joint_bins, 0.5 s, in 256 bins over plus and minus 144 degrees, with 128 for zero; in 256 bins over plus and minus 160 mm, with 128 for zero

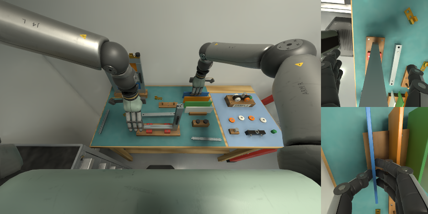R joints 99 23 -124 63 -65 21 -47, 655 -242 75, 0 1 -100, -100 0 0, 0, tips 0 -10 144, 23 8 147, 0 8 146, -23 8 146. L joints 125 27 -120 129 -61 17 8, 398 113 189, -2 0 -100, 100 0 -2, 126, tips 0 76 145, 23 -74 146, 0 -74 147, -23 -74 146. Torso joints 716. Base. Head 0 55. Camera 125 -1 649, 57 0 -82, 0 -100 0

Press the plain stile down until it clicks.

128 128 128 127 128 128 128 0 128 128 128 128 128 128 128 128 128 128 128 128 127 128 128 127 128 127 128 255 128 128 128 128 128 128 128 128 128 128 128 128 127 128 128 128 128 128
